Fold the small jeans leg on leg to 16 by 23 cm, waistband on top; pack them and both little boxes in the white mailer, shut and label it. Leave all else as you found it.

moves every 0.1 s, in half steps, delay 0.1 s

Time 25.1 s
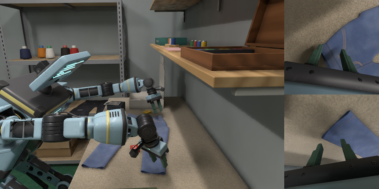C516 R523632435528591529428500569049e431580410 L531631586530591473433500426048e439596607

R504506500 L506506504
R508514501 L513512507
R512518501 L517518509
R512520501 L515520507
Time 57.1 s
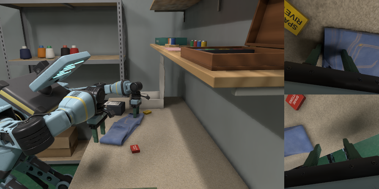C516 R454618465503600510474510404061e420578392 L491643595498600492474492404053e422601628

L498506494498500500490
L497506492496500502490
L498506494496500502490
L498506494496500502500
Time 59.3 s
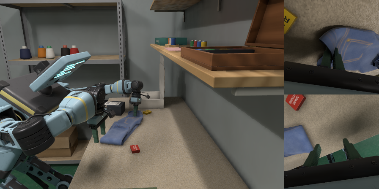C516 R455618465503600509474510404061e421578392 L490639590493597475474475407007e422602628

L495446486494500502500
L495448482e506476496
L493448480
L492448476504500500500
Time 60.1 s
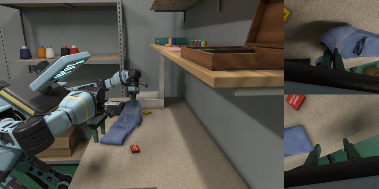C516 R455618465503600509474510404061e421578392 L487617580494597477474477406007e426594625

L489468463504500500500e509470487
L490474467504500500500e509474487
L495486480e505484492
L497494492
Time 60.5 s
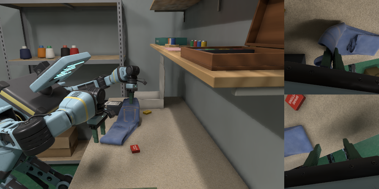C516 R455618465503600509474510404061e421578392 L484610573495598481474480405007e428587622

hold
L500500502
hold
hold
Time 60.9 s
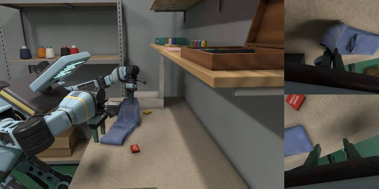C516 R455618465503600509474510404061e421578392 L484610572495598481474480405007e428586622

hold
L500500502
hold
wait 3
L497492484504500498500
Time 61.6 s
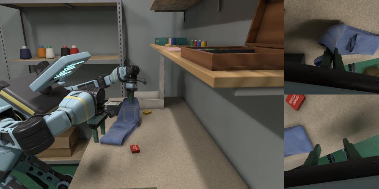C516 R454618465503600509474510404061e421578392 L484610573495598481474480405007e428586622

Re500500500 L492486470508500497500e507478487
L490484465510500497500e505468486
L490484465510500497500e507470483
L490486465508500497500e509472481
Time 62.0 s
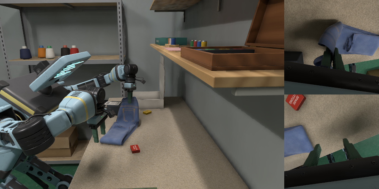C516 R454618465503600509474510404061e421578392 L483608566496599486474486404007e429582620

L489488463508500497500e509470479
L489490461510500497500e512476475
L489492459512500497500e514482473
L487494457512502497500e514482471
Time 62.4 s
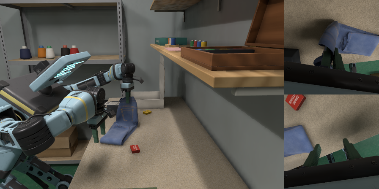C516 R454618465503600509474510404061e421578392 L480605558498600493474493404007e431577615

L487496457512500497500
L487500455510500497500
L487502451510500497500
L484506449510500497500
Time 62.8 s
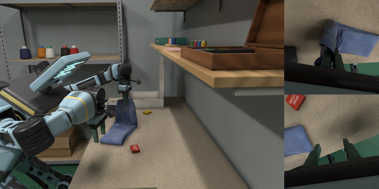C516 R454618465503600509474510404061e421578392 L477605548501600502474502404007e435573608

L484510447510500497500e513480461
L484514447510500497500e509470459
L484516449510500497500e511478457
L485520451510500497500e513490457
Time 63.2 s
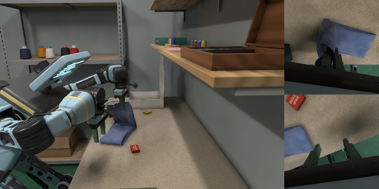C516 R455618465503600509474510404061e421578392 L474607536503599510474510404007e438569599

L487522453510500497500
L487522457508500497500
L487526459508500497500
L487532463508502497500
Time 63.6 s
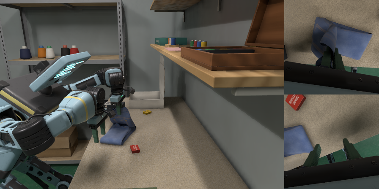C516 R454618465503600509474510404061e421578392 L471612526505599516475517405007e441568589

L488534465508502497500
L490534467508500497500
L492536470506500500500
L492536476506500500500
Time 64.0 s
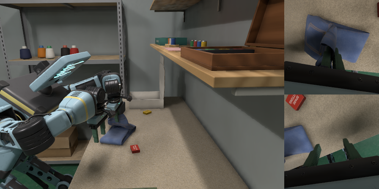C516 R454618465503600509474510404061e421578392 L468620518506597522474523406007e444570581

L493534480506500498500
L495534482504500498500e504504476
L495534484504500500500e505508480
L495534486504500500500e507516479
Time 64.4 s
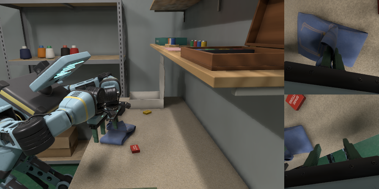C516 R454618465503600509474510404061e421578392 L467628514507596526475527407007e445572575

L495534488504500498500e505512482
L498522494e503508488
L500506498502500500500
L500500500
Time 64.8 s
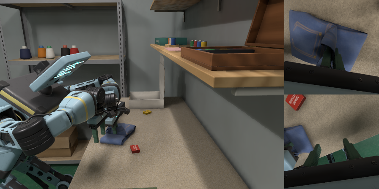C516 R454618465503600509474510404061e421578392 L466634512508596528475529408007e446575572

hold
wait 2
L500502498494500500507
L498504496486500503519
L494506494482500505500
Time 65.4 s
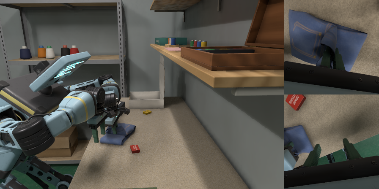C516 R454618465503600510474510404061e421578392 L466634512508596527475528407014e446575572

L493506492480500505506
L493504492478500506500
L493500492476500508500
L493500486474500508500
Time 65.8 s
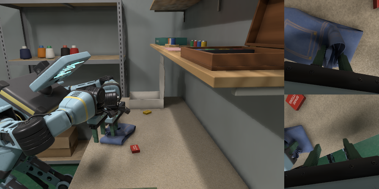C516 R455618465503600510474510404061e421578392 L465635510504599512474513404032e446579579

L490500477472500508500
L490498471472500508500
L490498469472500508500
L490498465470500508500e499520516
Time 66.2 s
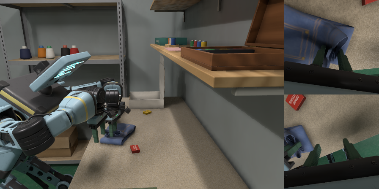C516 R454618465503600510474510404061e421578392 L463635506498600492474492404032e446583585

L490500465472500508500
L490498467474500506500
L490496469476500506500
L492486472480500505500
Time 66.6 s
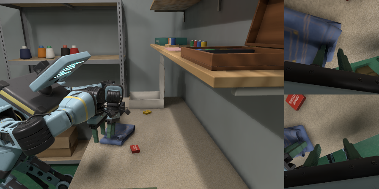C516 R455618465503600510474510404061e421578392 L461634498493596472475471408032e446588588

L497476482484500505500
L502458496
L507446512502500500505
L517458543508500497500e491470519
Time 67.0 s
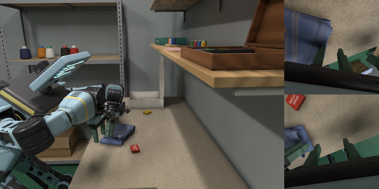C516 R455618465503600509474510404061e421578392 L460629495489592461476460412032e446590589

L523480573510500497511e483480545
L526492586510500497500e481490549
L526494586512500497505e479492550
L526494586512500497500e479492546
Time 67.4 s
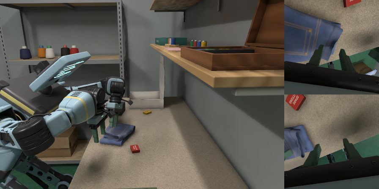C516 R455618465503600510474510404061e421578392 L465623508491594467475466409043e443585597

L526494586512500497505e479496544
L528492586512500497500e479494540
L528492586512500497506e477494540
L528492586512500497500e477494538
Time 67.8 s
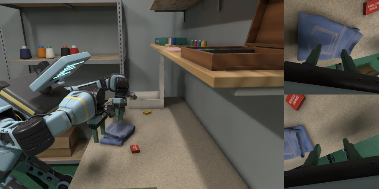C516 R454618465503600510474510404061e421578392 L470621527493597475475475407053e438584607

L526492586512500497505e476496534
L526492586510500497500e478496532
L528492586510500497506e478496530
L528492586512500497500e480496525
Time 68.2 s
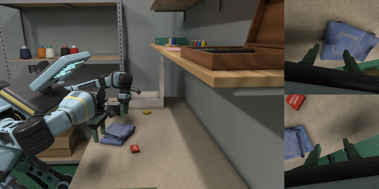C516 R455618465503600510474510404061e421578392 L476619547495598483474483405064e433583615

L525492578512500497500e481494521
L515496549508500497500
hold
hold
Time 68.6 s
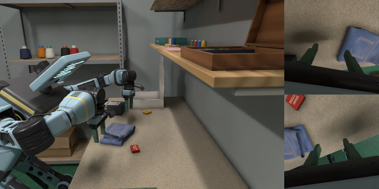C516 R454618465503600509474510404061e421578392 L481618563497599490474490404070e429582619

hold
L500500500
B500501501
B500505503
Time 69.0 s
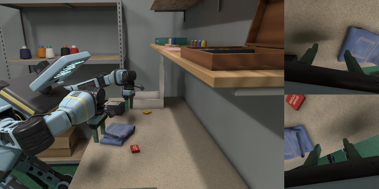C516 R455618465503600510474510404061e421578392 L481618563497600490474490404070e429582619

B499512508
B499520513
B498526518
B498529520
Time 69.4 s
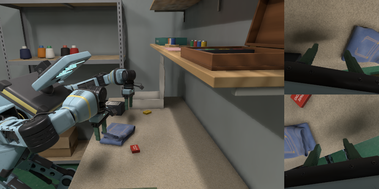C516 R455618472502599510476510403061e423578399 L480618570498600491476490403070e427582626

B498529520
B498527518
B498522515
B499516511
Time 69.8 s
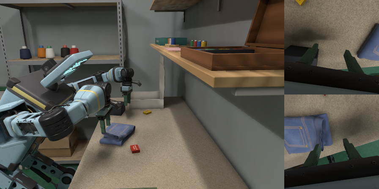C516 R457618493502600510482510402061e429578417 L476618592498600490482490402070e419582644

B499508506
hold
hold
hold
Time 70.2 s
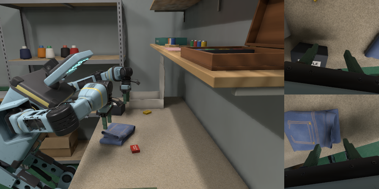C516 R457618500502600509484510402061e431578423 L474618600499599490484490402070e416582650

hold
hold
hold
hold
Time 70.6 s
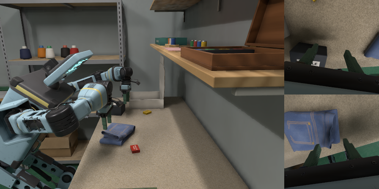C516 R457618499502600510484510402061e431578423 L474618599499600490484490402070e416582650

E502496
E511476
E526445
E542413
E554390
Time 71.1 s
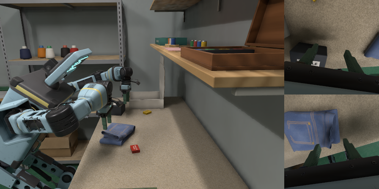C516 R457618500502600510484510402061e431578423 L474618599499600490484490402070e416582650

E557383
E552394
E538423
hold
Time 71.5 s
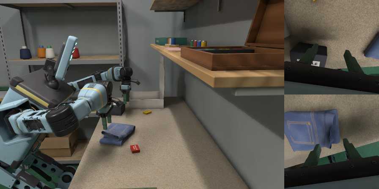C516 R457618500502600510484510402061e431578423 L474618599499600490484490402070e416582650

hold
hold
hold
hold
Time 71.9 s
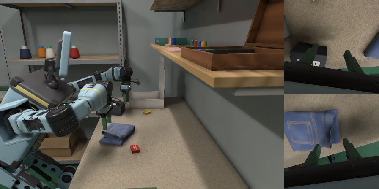C516 R457618500502600510484510402061e431578423 L474618599499600490484490402070e416582650

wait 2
L509494532500498496497
L515488564502496490505
L518486578501494487500
L519488581501494487497
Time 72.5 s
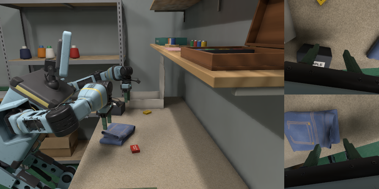C516 R457618499502600510484510402061e431578423 L476617606502600491485491402065e413582653

L521490586502496486500
L521490591502494484496e465502527
L521490597502494484500e464496524
L521492602502494484497
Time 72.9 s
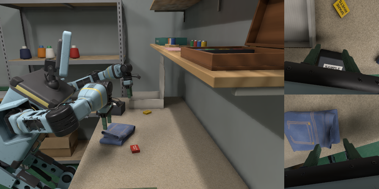C516 R457618500502600510484510402061e431578423 L480614625513599492488493401058e406584659

L522496606502492484500
L523496609502492484497
L522500610502494484500
L519502612503494486500
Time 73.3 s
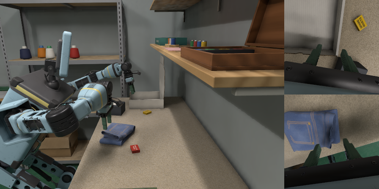C516 R457618500502600510484510402061e431578423 L485613648525597494493495400052e399585663

L518504609503494486500e489502506
L518508604503494486495e494500504
L516508599503494488500e498502499
L514512592502494490500e510502496
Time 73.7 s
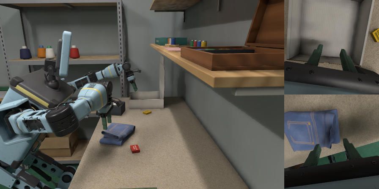C516 R457618500502600510484510402061e431578423 L489614673535593497497498400047e397586665

L515512586502494490500
L514514583503496488497
L511514578504496491507
L511514569503496493500
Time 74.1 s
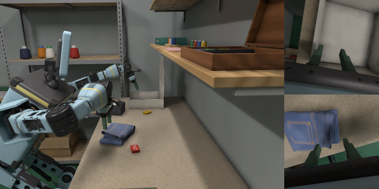C516 R457618500502600510484510402061e431578423 L492616693543590499500499400044e400587663

L509508541
hold
L503498499
hold
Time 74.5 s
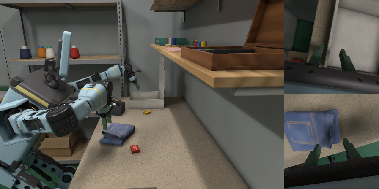C516 R457618500502600510484510402061e431578423 L493619702545589501502500400044e406586660

hold
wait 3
L501500498
L502500496
hold
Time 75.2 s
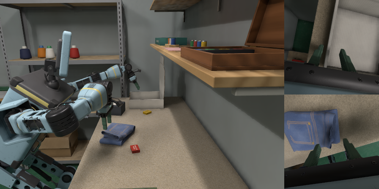C516 R457618500502600510484510402061e431578423 L493618702546589501502500400044e406586660

hold
hold
E500508
E503529
E505554
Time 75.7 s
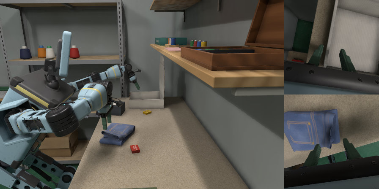C516 R457618500502600510484510402061e431578423 L493618702546589501502500400044e405586660

E507566
E506556
hold
hold
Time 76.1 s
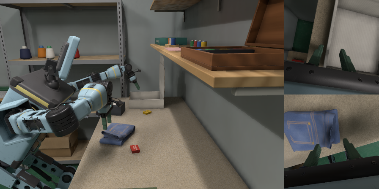C516 R457618500502600510484510402061e431578423 L493618702546589501502500400044e405586660

hold
hold
hold
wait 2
L502516501501500498503
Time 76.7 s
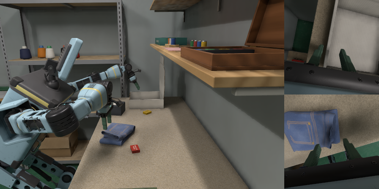C516 R457618500502600510484510402061e431578423 L493618702546589501502500400044e405586660

L505530502
L507538505500500500497
L510536502500500500494
L510536502
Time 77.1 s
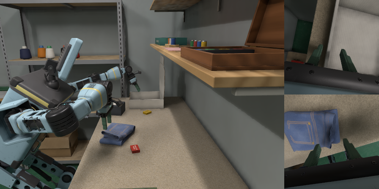C516 R457618500502600510484510402061e431578423 L494624702546589501502500400045e405589660

L509536504
L507536503
L507534503
L505520502
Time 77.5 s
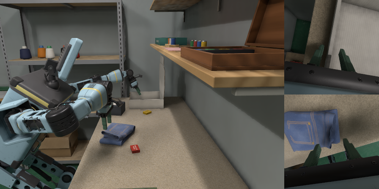C516 R457618500502600510484510402061e431578423 L496632703546589501502500400041e408592659

L502506501500500500503
hold
L500500500500500500481
L500500500
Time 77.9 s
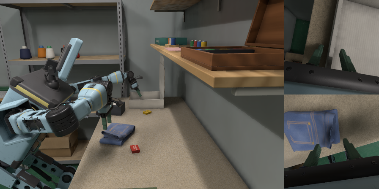C516 R457618500502600510484510402061e431578423 L497634703546589501502500400044e409593658

hold
hold
L500500500500500500475
hold
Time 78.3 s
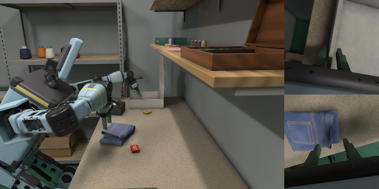C516 R457618500502600510484510402061e431578423 L497634703546589501502500400025e409593658

hold
hold
hold
hold
L499488497
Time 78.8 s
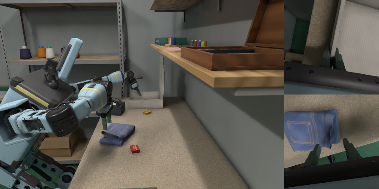C516 R457618500502600510484510402061e431578423 L497634703546589501502500400009e409593658

L500476496
L501472492
L503474488
L505478485
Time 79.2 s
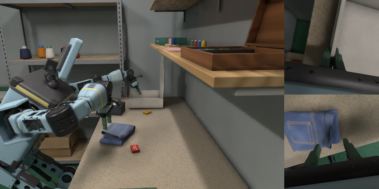C516 R457618500502600510484510402061e431578423 L497630702546589502502501400009e409592658

L504484480496500498500
L504490476e489496510
L505492474e486492511
L505494474
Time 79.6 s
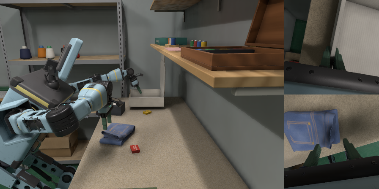C516 R457618500502600510484510402061e431578423 L498627697546589501502500400009e407591659

L505496474
L503498484
hold
hold
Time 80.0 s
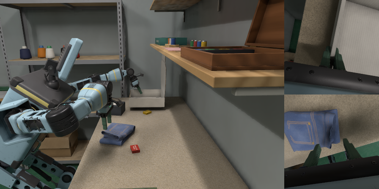C516 R457618500502600510484510402061e431578423 L499626693546589501502500400009e405590661

L508498477
L515498456
L516498448
L516498448
